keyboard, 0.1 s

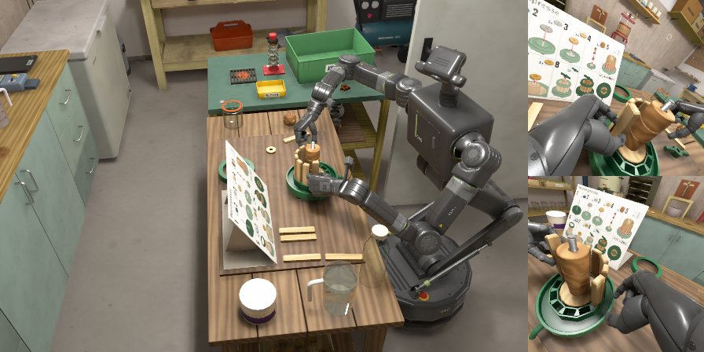R 133 1159 1500, 15 91 -39, -93 -1 -37, 16, tips 15 25 125, 16 70 126, 6 43 74, -10 40 66, -21 39 60. L 148 1151 1317, -8 44 90, 100 1 8, 9, tips 16 -29 125, 15 -63 126, 7 -44 65, -10 -42 58, -22 -41 53. Base. Camera 1286, -2 66 75, 100 4 0

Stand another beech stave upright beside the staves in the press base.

R> x1 L> f1 x9
